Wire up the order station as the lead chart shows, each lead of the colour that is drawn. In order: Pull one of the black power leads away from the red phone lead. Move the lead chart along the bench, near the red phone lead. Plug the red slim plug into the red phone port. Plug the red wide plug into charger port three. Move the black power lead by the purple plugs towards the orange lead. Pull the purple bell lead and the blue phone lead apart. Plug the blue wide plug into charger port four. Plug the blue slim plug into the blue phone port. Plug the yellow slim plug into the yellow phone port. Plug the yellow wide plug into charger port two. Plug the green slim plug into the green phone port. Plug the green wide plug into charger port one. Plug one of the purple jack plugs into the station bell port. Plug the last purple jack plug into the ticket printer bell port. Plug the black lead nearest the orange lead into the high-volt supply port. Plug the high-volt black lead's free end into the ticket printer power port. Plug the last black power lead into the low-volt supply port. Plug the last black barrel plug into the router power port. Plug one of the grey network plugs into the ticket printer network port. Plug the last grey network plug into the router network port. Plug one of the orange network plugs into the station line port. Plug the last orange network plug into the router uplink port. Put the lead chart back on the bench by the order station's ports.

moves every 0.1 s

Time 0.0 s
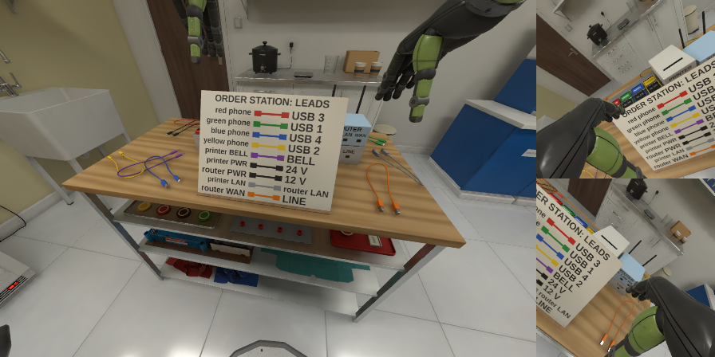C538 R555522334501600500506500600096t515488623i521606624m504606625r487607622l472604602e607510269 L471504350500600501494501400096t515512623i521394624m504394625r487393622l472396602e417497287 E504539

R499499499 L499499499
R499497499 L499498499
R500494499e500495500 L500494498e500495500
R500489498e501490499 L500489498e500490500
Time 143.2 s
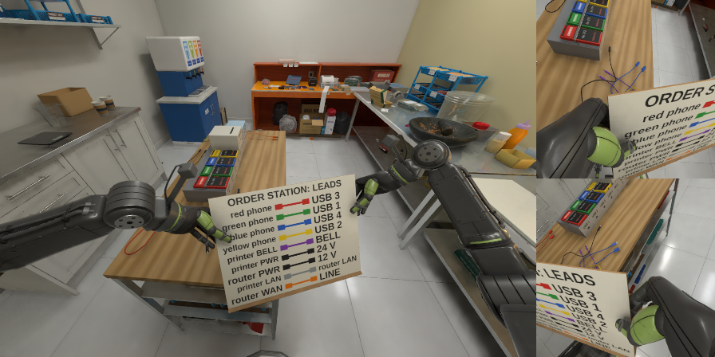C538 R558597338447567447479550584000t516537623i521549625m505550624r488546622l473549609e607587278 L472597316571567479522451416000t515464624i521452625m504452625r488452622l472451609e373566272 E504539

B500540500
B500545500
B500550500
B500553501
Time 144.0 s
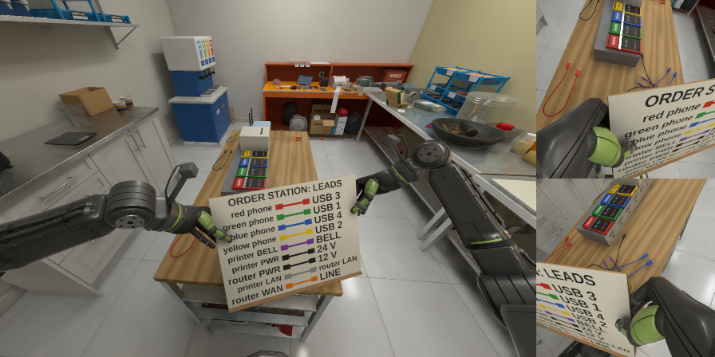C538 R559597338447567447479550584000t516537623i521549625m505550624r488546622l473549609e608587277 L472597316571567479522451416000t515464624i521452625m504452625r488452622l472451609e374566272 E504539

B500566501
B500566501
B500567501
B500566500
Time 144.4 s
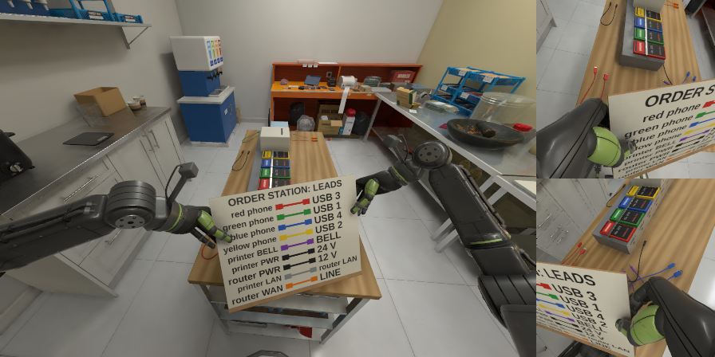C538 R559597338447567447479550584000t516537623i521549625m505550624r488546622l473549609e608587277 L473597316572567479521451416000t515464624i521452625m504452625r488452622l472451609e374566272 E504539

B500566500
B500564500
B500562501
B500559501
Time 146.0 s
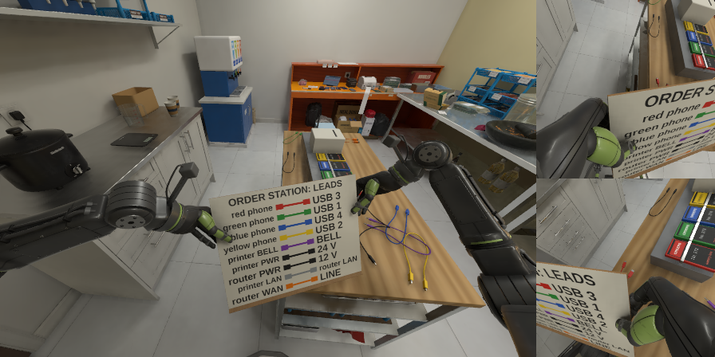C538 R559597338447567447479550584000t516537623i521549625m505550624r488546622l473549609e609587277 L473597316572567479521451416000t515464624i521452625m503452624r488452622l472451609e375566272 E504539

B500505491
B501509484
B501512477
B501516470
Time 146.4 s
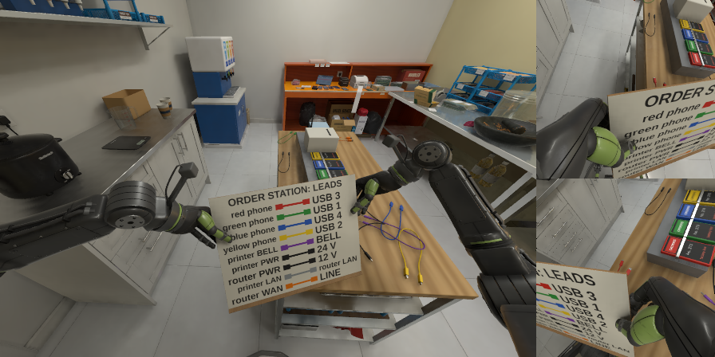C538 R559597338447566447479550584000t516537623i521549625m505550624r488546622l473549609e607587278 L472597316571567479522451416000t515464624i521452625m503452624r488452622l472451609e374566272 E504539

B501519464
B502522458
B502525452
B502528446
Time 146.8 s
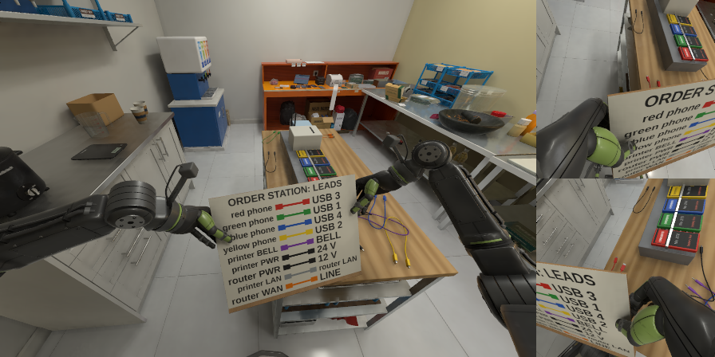C538 R559597338447567447479550584000t516537623i521549625m505550624r488546622l473549609e607587278 L472597316571567479522451416000t515464624i521452625m503452624r488452622l472451609e374566272 E504539

B503531441
B504533437
B504535433
B504537429
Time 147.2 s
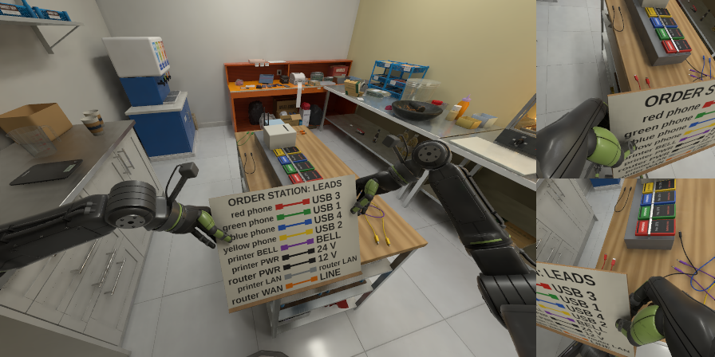C538 R559597338447567447479550584000t516537623i521549625m505550624r488546622l473549609e608587278 L473597316572567479522451416000t515464624i521452625m503452624r488452622l472451609e374566273 E504539

B504539425
B504541422
B505542420
B505543418
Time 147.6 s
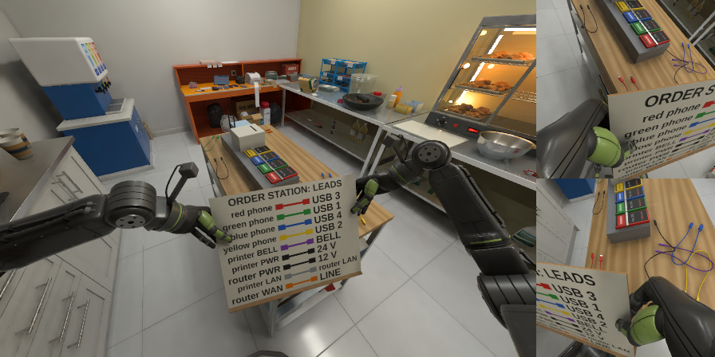C538 R559597338447567447479550584000t516537623i521549625m505550624r488546622l473549609e608587278 L472597316571567479522451416000t515464624i521452625m503452624r488452622l472451609e374566273 E504539

B505543417
B505544416
B506544416
B505544416
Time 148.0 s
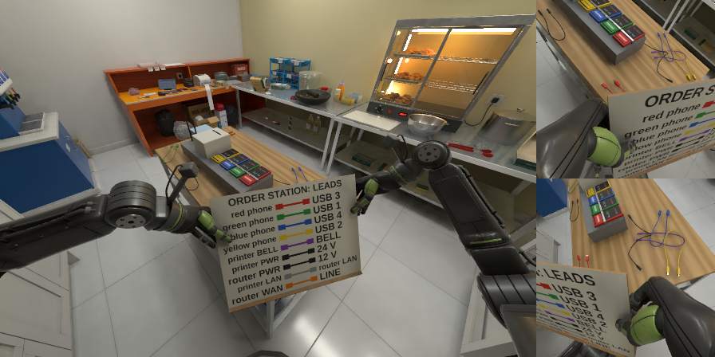C538 R559597338447567447479550584000t516537623i521549625m505550624r488546622l473549609e608587278 L473597316571567479521451416000t515464624i521452625m503452624r488452622l472451609e374566273 E504539

B505543417
B505543418
B505542421
B504541423
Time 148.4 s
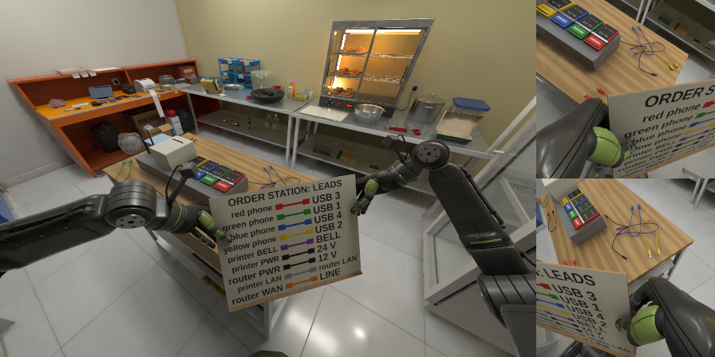C538 R559597338447567447479550584000t516537623i521549625m505550624r488546622l473549609e608587278 L473597316572567479521451416000t515464624i521452625m503452624r488452622l472451609e374566273 E504539

B504539426
B504537429
B504534434
B503532438
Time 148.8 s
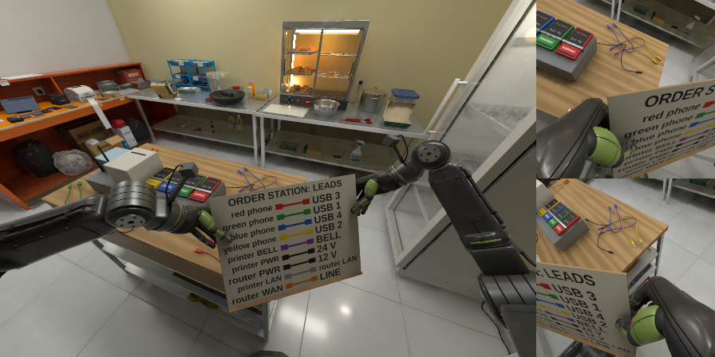C538 R559597338447567447479550584000t516537623i521549625m505550624r488546622l473549609e608587278 L473597316572567479521451416000t515464624i521452625m503452624r488452622l472451609e375566273 E504539

B503530442
B503528448
B502525454
B501521459
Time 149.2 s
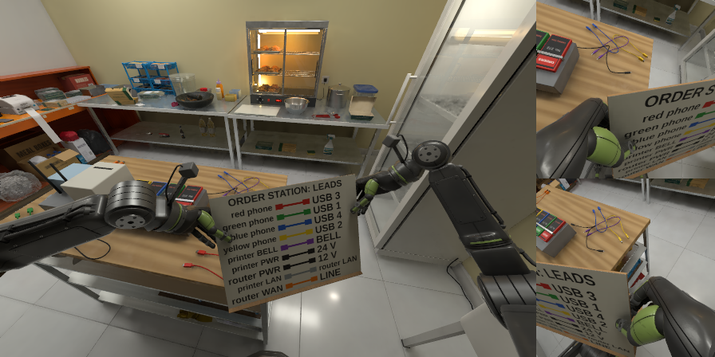C538 R559597338447567447479550584000t516537623i521549625m505550624r488546622l473549609e608587277 L473597316572567479521451416000t515464624i521452625m503452624r488452622l472451609e375566272 E504539

B501518465
B501515472
B501511479
B501508485
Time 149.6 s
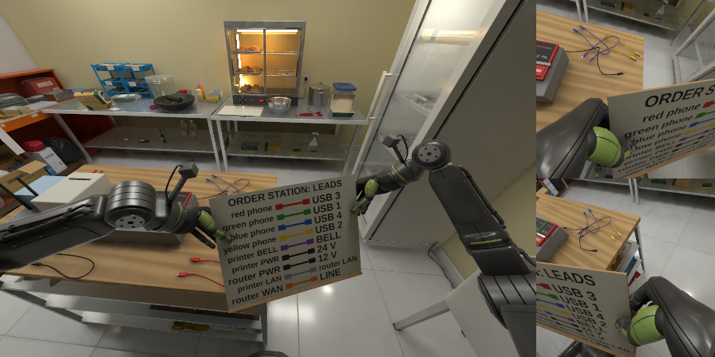C538 R559597338447567447479550584000t516537623i521549625m505550624r488546622l473549609e608587277 L473597316572567479521451416000t515464624i521452625m503452624r488452622l472451609e375566272 E504539

B500504492
hold
hold
hold
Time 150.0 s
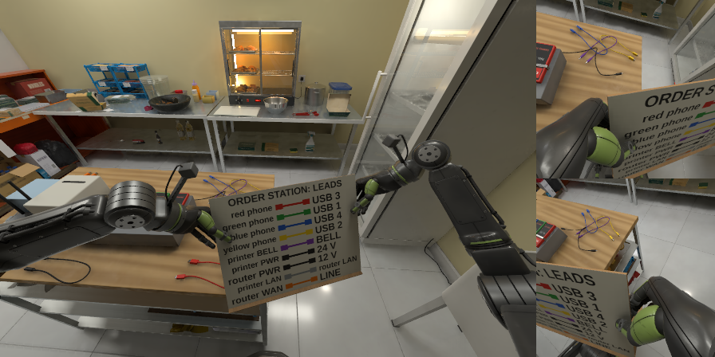C538 R559597338447567447479550584000t516537623i521549625m505550624r488546622l473549609e608587277 L473597316572567479521451416000t515464624i521452625m503452624r488452622l472451609e374566272 E504539

hold
hold
R494498500500501500500 L494499505500501500500
R489497500500503500500 L488498512500503500500
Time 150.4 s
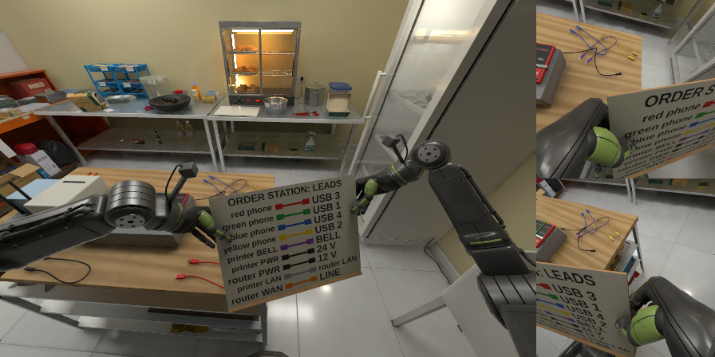C538 R558597338447567448479550584000t515537623i521549625m505550624r488546622l473549609e607587278 L472597316571567479521451416000t515464624i521452625m503452624r488452622l472451609e374566272 E504539

R484498501500505500500 L482498518500505500500
R481499503500506500500 L478499523500506500500
R476500504500507501500 L474500528500507499500
R473500505500508501500 L471500531500508500500
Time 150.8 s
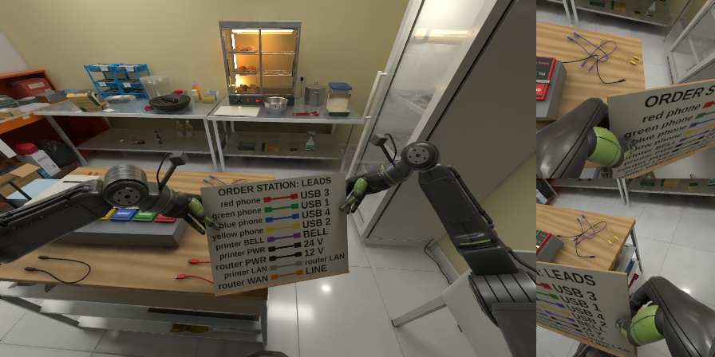C538 R550597340442567453487550586000t515537623i521549625m505550624r488547622l473549609e605589279 L462597327569566472513451414000t515464624i521452625m503452624r488452622l472451609e373565269 E504539

R471500505500508500500 L469500533500509500500
R470499505500508500500 L469500534500509500500
R469499506500509500500 L470500534500509500500
R469500506500509500500 L471499534500509500500
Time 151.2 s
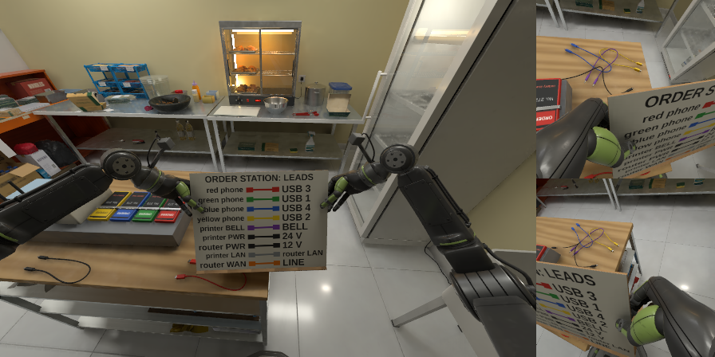C538 R537597343437567461498550587000t515537623i521549625m505550624r488547622l473549609e600591282 L448597341565566463501450413000t515464624i521452625m503452624r488452622l472451609e375566273 E504539

R469499505500509501500 L471499534500508500500
R469500504500509501500 L472499533500508500500
R472501504500508500500 L476501530501508501500
R476503504500507500500 L480503526501507501500
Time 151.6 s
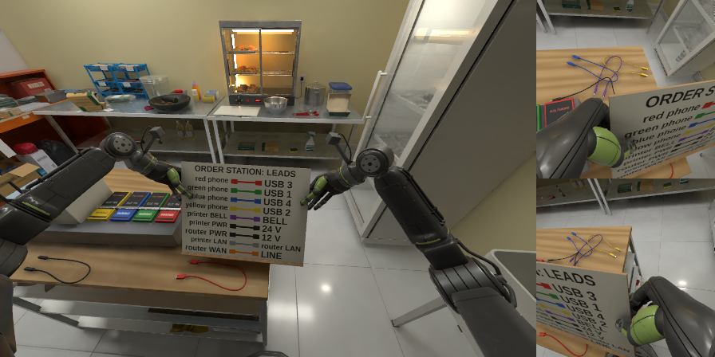C538 R524598346432567469510550586000t515537623i521549625m505550624r488547622l473549609e594593286 L435598356560566455490450414000t515464624i521452625m503452624r488452622l472451609e382568283 E504539

R483511502500505500500 L487511517500505501500
R491519500 L494518509500503501500
R497519499500501501500 L499518502
R500515499 L501515499
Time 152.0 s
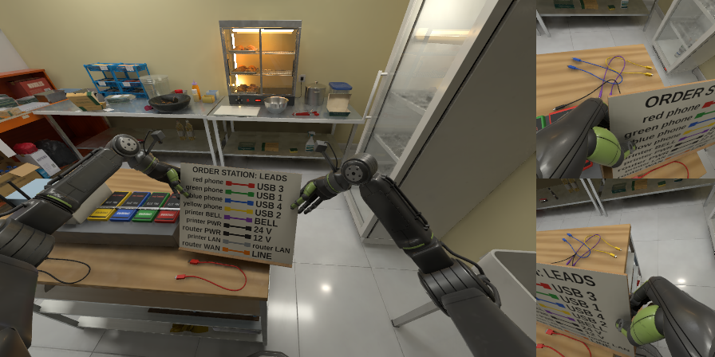C538 R518605347431567472514550586000t515537623i521549625m505550624r488547622l473549609e591596285 L430605361558566452486450414000t515464624i521452625m503452624r488452622l472451609e386570287 E504539

R500510498 L502510498
R500507498 L502506499
R500505499 L502504499500500500500
R501504500 L502504499
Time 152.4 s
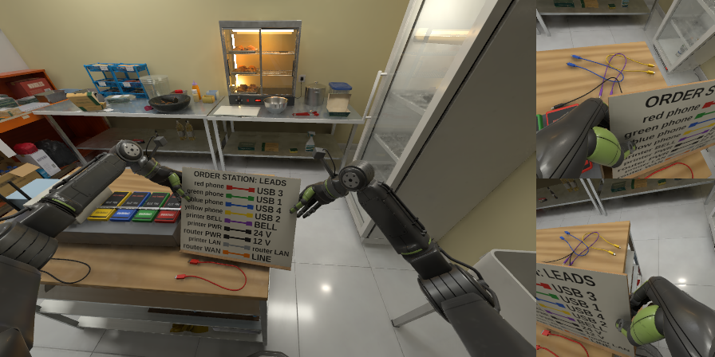C538 R518609347431566472514550586000t515537623i521549625m505550624r488547622l473549609e591598284 L430609361558566452486451414000t515464624i521452625m503452624r488452622l472451609e386571287 E504539

R501504499 L502504498e501500501
R501504498 L502504498e501500501
Le501499501
hold
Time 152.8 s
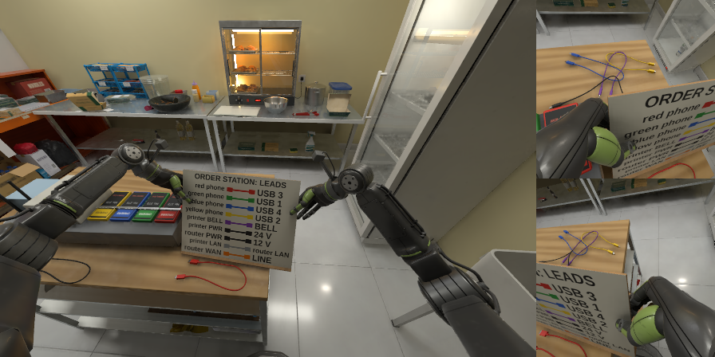C538 R518611347431566472513550586000t515537623i521549625m505550624r488547622l473549609e591599283 L430611361558566452486450414000t515464624i521452625m503452624r488452622l472451609e386571287 E504539

R500499499 Lt502468485i497524487m501506498
hold
Rt501521491i498482491m500495497 L502499499t501476490i498519491m501504498r500504498
Rt500508497i499494497m500498499 Lt500491498i499506498m500501499r500501499
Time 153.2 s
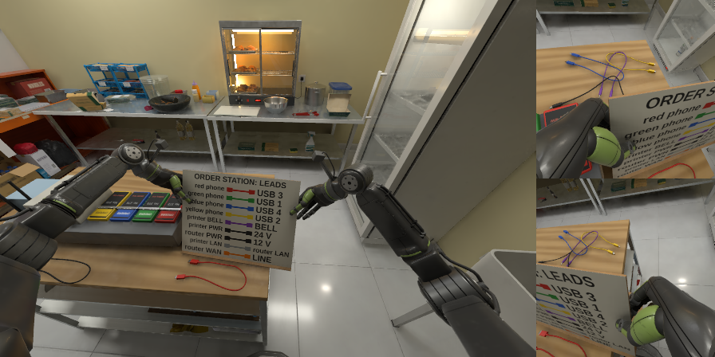C538 R518611347431566472514550586000t515537623i521549625m505550624r488547622l473549609e591599283 L430611361558566452486450414000t515465624i521453625m504452625r488452622l472451609e386571287 E504539

Rt500499500i500501500m500501500r500501500l500501500 Lt500501500i500498501m500499500r500499500l500499500
Rt500497500i500504500m500503500r500503500l500504500 Lt500502500i500496501m499496500r500497500l500496500
Rt500496500i500505500m500505500r500505500l500505500 Lt500503499i500494500m500494499r500495500l500495500
Rt500484500i500519501m500518501r499525500l499522501 Lt501514499i500477499m500484500r500479501l499479501
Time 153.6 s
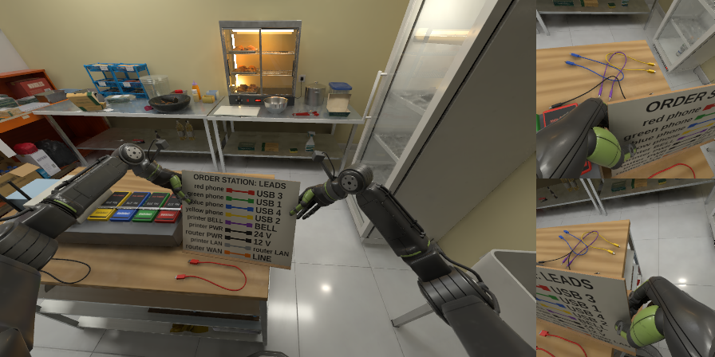C538 R518611347431566472513550586004t515534624i521552625m505553624r487550622l473552609e591599283 L431611361558566452486450414003t514468624i521450625m503448624r487449622l472448609e386571287 E504539

Rt500475500i500528500m500529501r499542499l499527501 Lt501526499i501462498m500474501r499468501l500476501
Rt500481500i500523500m499524501r501529499 Lt501519500i500474499r501475500l500477500
Ri500514499r501512499l500514499 Lt500509500i500486500m501483500l500486499
Ri500506500m499504500r501499500l501509499 Li500498501m501492500r501496499l501490499
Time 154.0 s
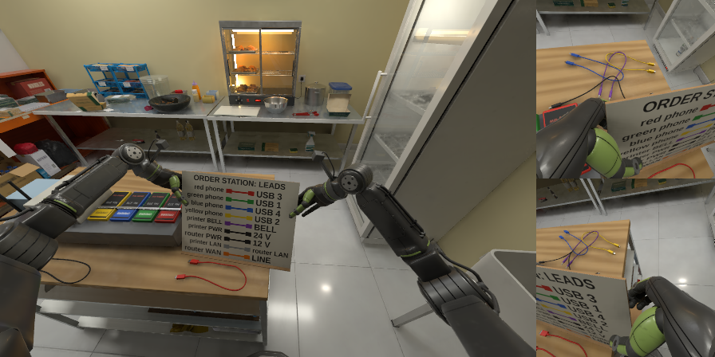C538 R518611347430566472513550586054t515512624i521580625m504581625r487585621l472579610e591599283 L431611361558566452486450414054t515489624i521418624m503422625r488419622l471421610e386571287 E504539

Rr500498500 Lr500498499
hold
R503499499 L499498498i500501500
R510497497 L492497500
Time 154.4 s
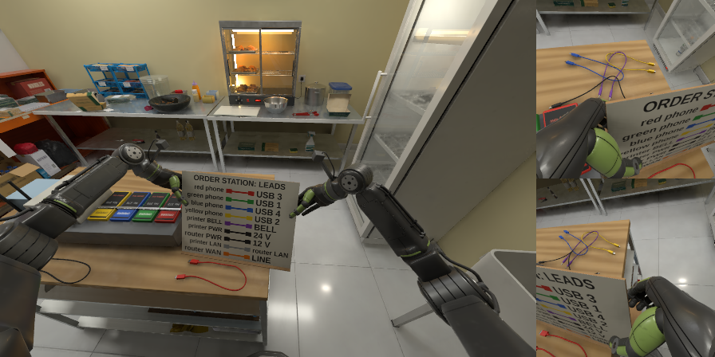C538 R518611347430566472513550586056t515511624i521582625m504582625r488583621l473585609e591599283 L430611361558566452486450414056t515489624i521417625m504418625r488417621l472415609e386571287 E504539

R519496496 L483495502
R526495495 L477494503
R530494494 L473493503
R530493494 L472493503
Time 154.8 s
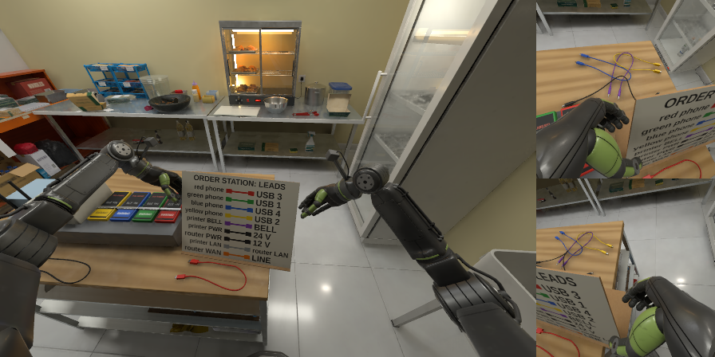C538 R528609346431566472514550586056t515511624i521582625m504582625r488583621l473585609e597598279 L420609363558566452486450414056t515489624i521418625m504418625r488417621l472415609e387570288 E504539

R529494494 L473493503
R524495495 L478495503
R518496496 L484496502
R510498497 L492497500
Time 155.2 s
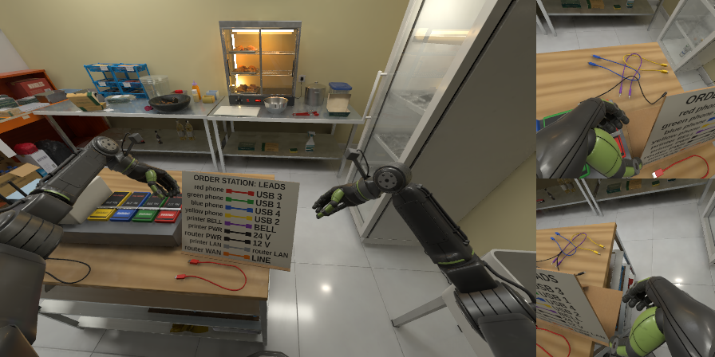C538 R538607344430566472513550586056t515511624i521582625m504582625r488583621l473585609e603596275 L410607364558566452486450414056t515489624i521418625m504418625r488417621l472415609e389567291 E504539

hold
hold
hold
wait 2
R501498498
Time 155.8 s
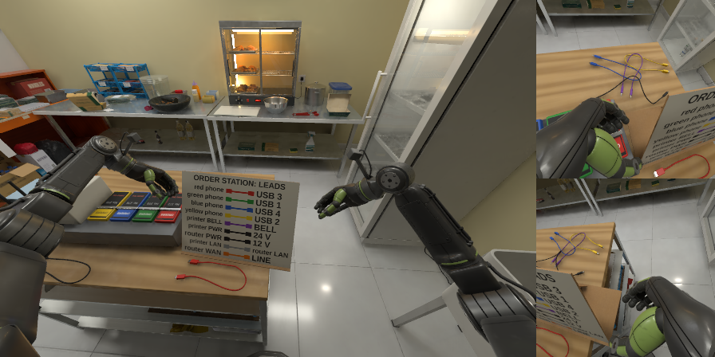C538 R539607344431566472513550586056t515511624i521582625m504582625r488583621l473585609e603596275 L409607365557566452486450414056t515489624i521418625m504418625r488417621l472415609e389567292 E504539

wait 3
Li500499500
Lt500505501i499493501m500510497r500506499l500501500
Lt500514501i496485501m501529480r500526488l502518499
Lt500520499i495483499m502535461r501538468l506539485
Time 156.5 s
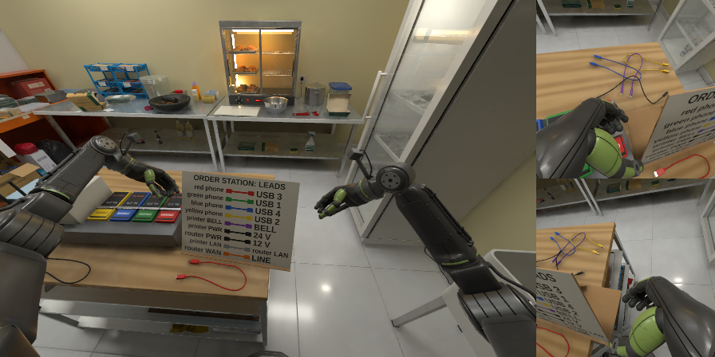C538 R539607344431566472513550586056t515511624i521582625m504582625r488583621l473585609e603596275 L409607365557566452486450414059t515495625i520410626m504432619r488428619l473420609e389567292 E504539

Lt500517498i495485497m502525459r502533455l506542464
Lt500510498r502515460l503525458
Lr501504478l501507469
Lm500500494l501500488
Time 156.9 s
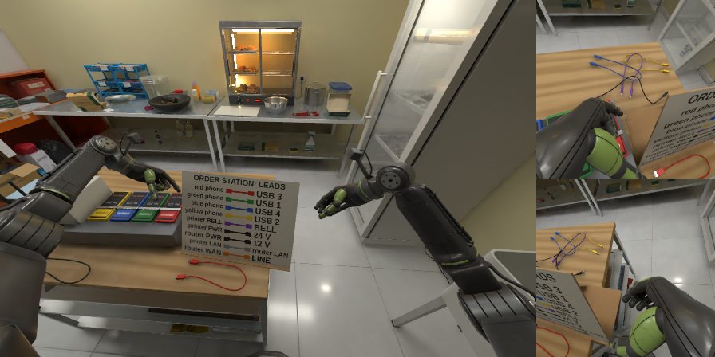C538 R539607344430566472513550586056t515511624i521582625m504582625r488583621l473585609e603596275 L409607365557567452486450414071t515512623i515395623m506457579r490460569l478462566e389567292 E504539

Lr500500498l501500497
Lr500500498l501500498
hold
Lr500500499l500500498
Rt500499501i500502501m500498499
Rt500493501i498509501m500484492r500488497l500496500 Ll500500499
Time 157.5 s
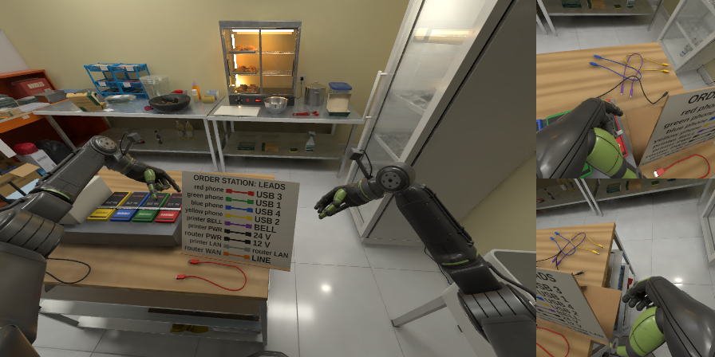C538 R539607344431566472513550586057t515510624i521583625m504582625r488583621l473585609e603596275 L409607365557566452486450414071t515512623i515395623m506456574r490460566l479462561e389567292 E504539

Rt500484501i496517500m501468475r501469484l503474496
Rt500481499i495519498m502467460r502459459l507456477 Ll500499499
Rt500485498i496513497m501480460r502472453l506462458
Rm501493476r502489467l503483459
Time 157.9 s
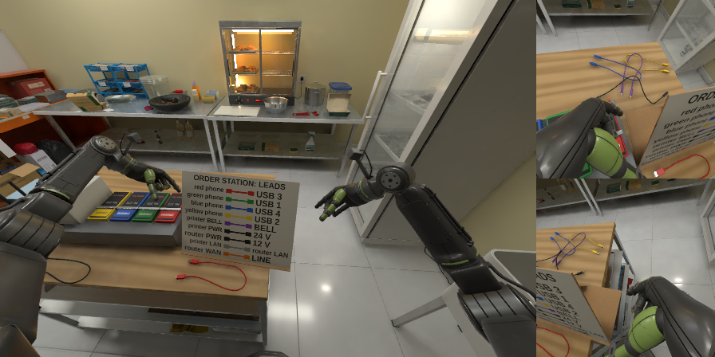C538 R539607344430566472513550586068t515491624i516604624m506545585r489540582l479541586e603596275 L409607365557566452486450414071t515512623i515395623m506456574r490460566l478461560e389567292 E504539

Rr501499488l500498474
Ri500501500m500500497l500500493
Rr500501496l500500496
Rm500500499
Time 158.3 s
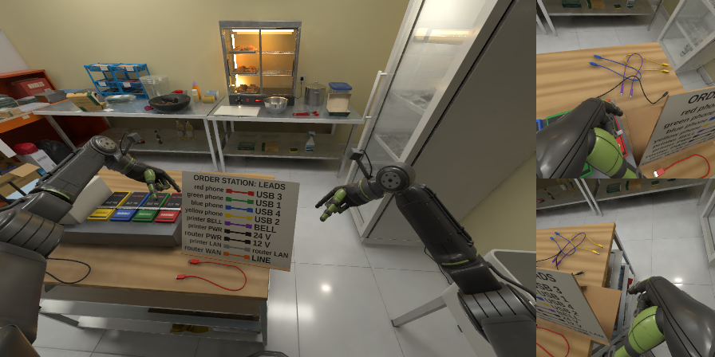C538 R539607344431566472513550586072t515488623i515606623m506544575r490540569l479538562e603596275 L409607365557566452486450414071t515512623i515395623m506456574r490460566l478461560e389567292 E504539

Rl500500498
hold
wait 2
Rl500501500
R505499495501501500500t500511502i500489502 L502498493500501500500t500485501i500517500
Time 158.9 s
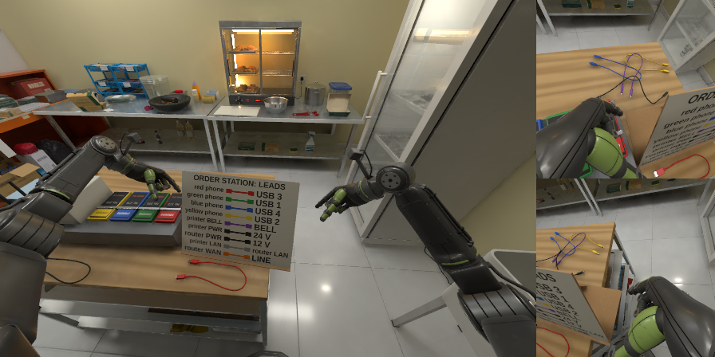C538 R539607343430566472513550586071t515488623i515605624m506543574r490540566l479539560e603596275 L410607364557566452486450414070t515511623i515395624m506456574r490460566l478461560e389567291 E504539

R513499489503502500500 L502498484500503500500t500484500i500519497
R523498481505502500500t500512501i500487501 L501498474500505500500t500486497i500516492
R531497474507503500500t500509497i500489492 L501497465501505500500t500491492i501513484
R536498470507504498500t500509493i500489489 L501496459503502501500t501489484i501511487e470497459
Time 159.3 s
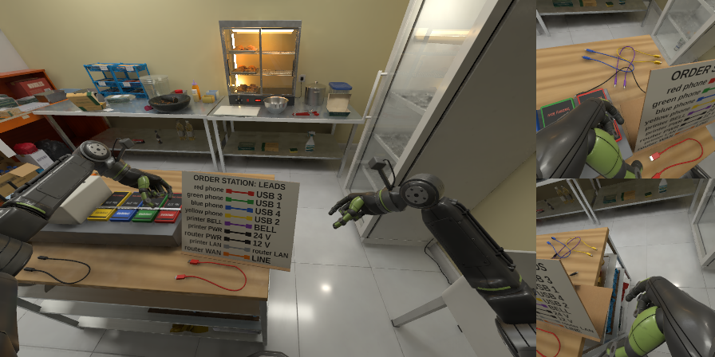C538 R550606335430569481518543589045t515504624i515586622m506543574r490540566l478539560e612596263 L410607352554567450481451415038t515492619i515421612m506456574r490460566l478461560e381569282 E504539

R538498468507505497500t500510487i501489483 L501496455506498503500t501490486i502510492
R538498468507506495500t501510485i501490489 L501496455508494506500t501489490i502509498
R537498469507506493500t501511489i501490494e528469447 L501496457510491508500t501489497i501510500
R534498471507506491500t501512494i501491499e526458449 L501497461511489508500t501489499i500505500
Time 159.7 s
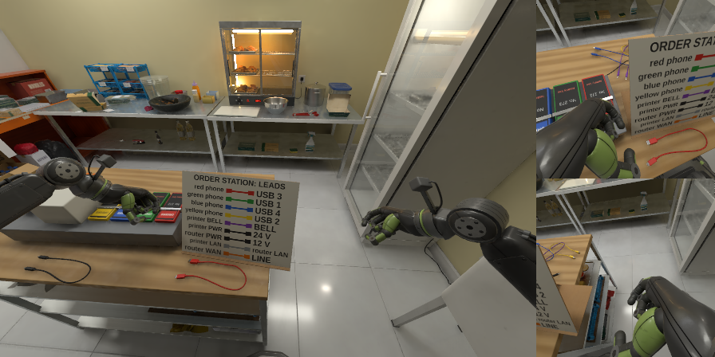C538 R566606323435576495529530591025t516518608i516573608m506543574r490540566l478539560e625587241 L410606335551579465495462408018t517478607i517433608m506456574r490460566l478461560e368561258 E504539

R531498474505505490500i501495500e516469456 L502497466510489508500
R527498475504504490500t501510499i501495500e500499465 L502497470509489509500t500500499i501504498m500500499r500500499l500500499
R528499475504504489500t500501500i500498499e489523467 L501497473510489510500t500501500i500502500m500501500r500499500
R533500471503505486500t500500498i501493497m500500498r500500498l501500499e484528465 L502498471511488511500t500499500m500500501
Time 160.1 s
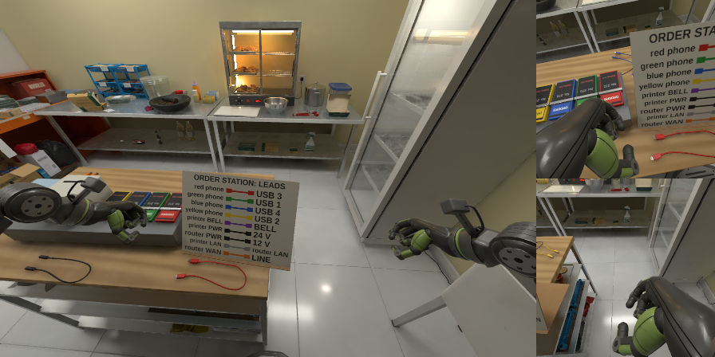C538 R579605313449586505538518591014t517526607i517567607m506543574r490540566l478539560e627584224 L410605323543589486516477404013t517474606i518436607m506457574r490460566l478461559e365547238 E504539

R536499468503506483500t500500499i500497500m501500500r500500499l501500500 L502498470511487512500t501497500m500500501r500500501l501500500
R534499469502505481500t501503500m500500501 L503497472511488512500t500496499i501505499m500499499r500500499
R529500473501504483500t501503501r500500501 L503498477510490511500t500501500i500501500m500500499r500501500
R521500481501503487500t500506498i501494497m500500499r500500499l500500499 L502499484507493508500t500499500i500499500
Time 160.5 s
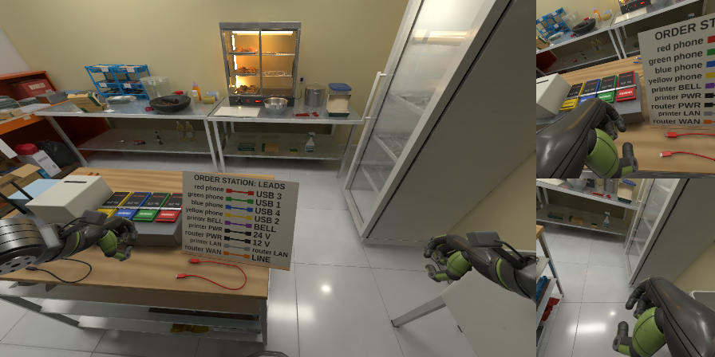C538 R593605302472595512547502588010t518529606i518564608m506543574r490540566l479539559e620592211 L411605313528596506534496406010t517472606i518437607m506456574r490460566l479461559e368535225 E504539

R514501488500502491500t500499500i500500499m500500499r500500499l500499500 L501499491504495505500m500500501
Rt500500501i500501500m500501500r500500501 L500499497502498503500
Rt500499501i499503502m500500501r500500501l500500501 Lr500499500
Rm500500501
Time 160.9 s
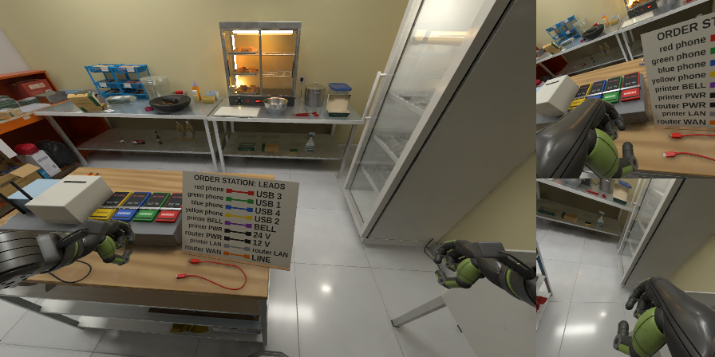C538 R595605300477597513548500588009t517529606i518564608m506544574r490540566l479539560e618593207 L411605311524597510536500407009t518470606i518435607m506456574r490460566l479461559e369534222 E504539

R501500500
hold
hold
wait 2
R499500502 L499500501
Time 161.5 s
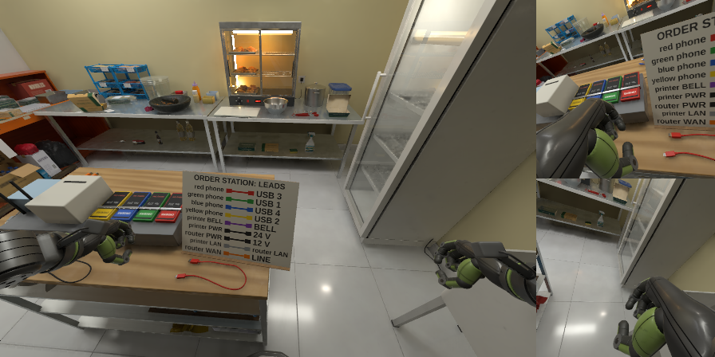C538 R596605300477597512548500588009t517530606i517565608m506543574r490540566l479539560e618593207 L411605311524597510536500407009t518470606i518435607m506456574r490460566l479461559e368535222 E504539

L499500502
hold
hold
hold
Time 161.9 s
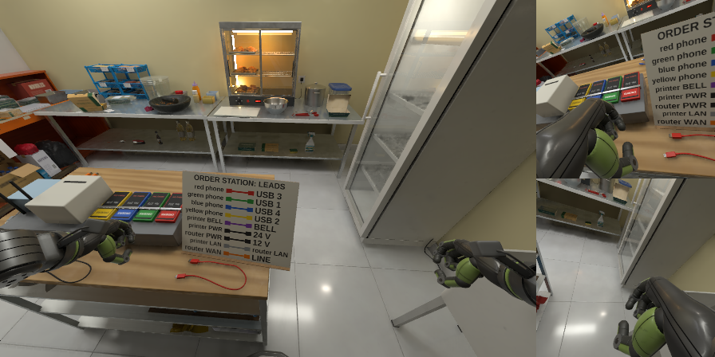C538 R595605300477597512548500588009t517530606i517565608m506543574r490540566l479539560e618593207 L410605312524597509536500407009t518470606i518435607m506456574r490460566l479461559e368535222 E504539

R492506502498502504500
R482513504496504509500
R472520507493507514500
R465525509491509517500
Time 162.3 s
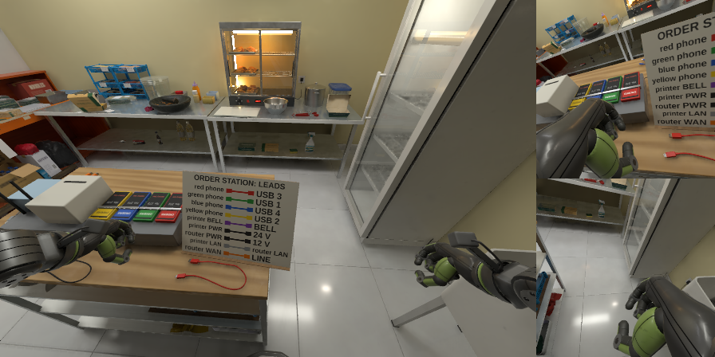C538 R586612302463593507554515583009t517530606i517565608m506543574r490540566l479539560e620593211 L410605312524597510536500407009t518470606i518435607m506456574r490460566l479461559e368535222 E504539

R460527510491509518500
R457526510491507518500
R454524509490505516500
R452521509491503514500
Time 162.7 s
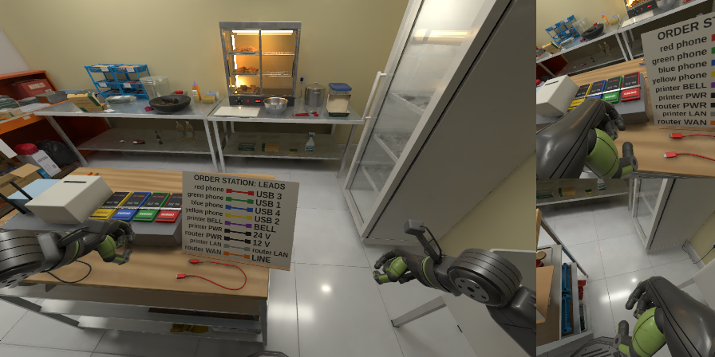C538 R566623305442582499555540573009t517530606i517565608m506543574r490540566l479539560e620595223 L410605312524597510536500407009t518470606i518435607m506456574r490460566l479461559e368535222 E504539

R450518509492501512500
R449517509491500511500
R448514508492498509500
R448512506493497507500
